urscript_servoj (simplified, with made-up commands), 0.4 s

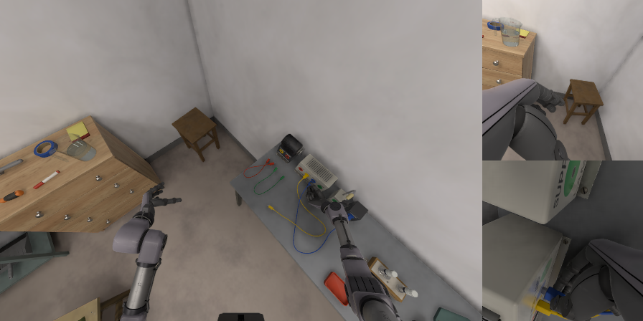R joints -2 23 65 84 -29 105, 481 -399 45, 94 35 0, 0 -2 -100, 6, tips 15 34 125, 21 56 125, 5 54 125, -12 43 55, -28 40 51. L joints -30 15 133 0 -55 89, 381 299 272, 52 -53 -67, -56 -80 21, 96, tips 15 12 123, 26 -105 124, 5 -106 125, -16 -106 122, -40 -102 103. Torso joints 628. Base. Head 0 65. Camera 221 0 938, 42 0 -91, 0 -100 0
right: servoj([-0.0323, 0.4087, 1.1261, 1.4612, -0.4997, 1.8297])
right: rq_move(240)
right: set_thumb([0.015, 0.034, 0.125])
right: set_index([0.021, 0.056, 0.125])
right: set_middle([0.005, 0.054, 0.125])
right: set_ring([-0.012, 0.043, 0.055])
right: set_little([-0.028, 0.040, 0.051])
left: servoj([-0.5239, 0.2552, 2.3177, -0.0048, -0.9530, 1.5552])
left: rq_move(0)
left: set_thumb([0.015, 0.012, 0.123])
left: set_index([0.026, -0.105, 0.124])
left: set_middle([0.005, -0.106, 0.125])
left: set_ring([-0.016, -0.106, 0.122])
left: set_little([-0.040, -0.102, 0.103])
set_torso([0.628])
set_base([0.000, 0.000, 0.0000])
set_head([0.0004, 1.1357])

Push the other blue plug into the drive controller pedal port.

right: servoj([-0.0111, 0.4202, 1.0935, 1.5064, -0.5045, 1.7735])
right: rq_move(255)
right: set_thumb([0.020, 0.072, 0.105])
right: set_index([0.019, 0.036, 0.116])
right: set_middle([0.005, 0.038, 0.115])
right: set_ring([-0.012, 0.042, 0.056])
right: set_little([-0.027, 0.040, 0.051])
left: servoj([-0.5176, 0.2452, 2.3186, -0.0047, -0.9588, 1.5461])
set_head([-0.0009, 1.1355])
